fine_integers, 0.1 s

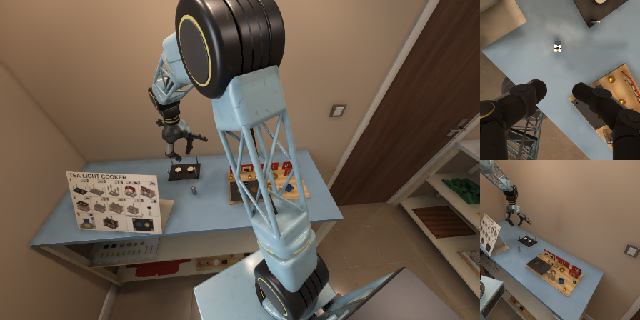R 677 113 1195, 1 -2 -100, 48 -88 2, 30, tips 0 -28 176, 30 124 158, 0 25 178, -30 125 157. Base. Camera 12 165 1758, 63 -33 -70, -46 -89 0
67687,11270,119479,30230,7774,92,3018,0,-2811,17632,3034,12358,15808,0,2537,17819,-3034,12471,15672,0,0,0

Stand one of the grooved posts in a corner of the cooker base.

67696,11285,115865,30230,7777,93,2986,0,-2781,17560,3034,12504,15744,0,2520,17796,-3034,12492,15653,7,0,-2
